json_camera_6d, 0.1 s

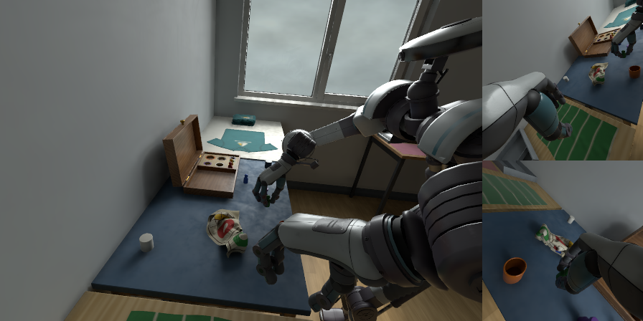R 108 157 886, -8 90 43, -94 7 -34, 15, tips 21 39 154, 31 73 155, 6 76 155. L 86 192 351, -14 86 48, 76 41 -51, 50, tips 21 -23 153, 30 -93 154, 6 -93 154. Base. Camera 1401, 7 -89 -44
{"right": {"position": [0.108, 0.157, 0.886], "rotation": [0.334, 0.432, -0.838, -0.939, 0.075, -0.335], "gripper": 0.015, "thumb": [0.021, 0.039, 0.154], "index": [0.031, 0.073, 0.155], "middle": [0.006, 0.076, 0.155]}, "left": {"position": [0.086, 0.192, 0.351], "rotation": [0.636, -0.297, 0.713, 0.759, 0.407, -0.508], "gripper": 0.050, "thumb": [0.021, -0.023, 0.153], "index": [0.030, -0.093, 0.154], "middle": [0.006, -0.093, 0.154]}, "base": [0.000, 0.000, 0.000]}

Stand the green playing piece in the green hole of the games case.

{"right": {"position": [0.096, 0.118, 0.913], "rotation": [0.259, 0.437, -0.861, -0.962, 0.040, -0.269], "gripper": 0.000, "thumb": [0.021, 0.046, 0.152], "index": [0.030, 0.068, 0.154], "middle": [0.006, 0.073, 0.154]}, "left": {"position": [0.086, 0.192, 0.351], "rotation": [0.636, -0.297, 0.713, 0.759, 0.407, -0.508], "gripper": 0.049, "thumb": [0.021, -0.023, 0.153], "index": [0.030, -0.093, 0.154], "middle": [0.006, -0.093, 0.154]}, "base": [0.000, 0.000, 0.000]}
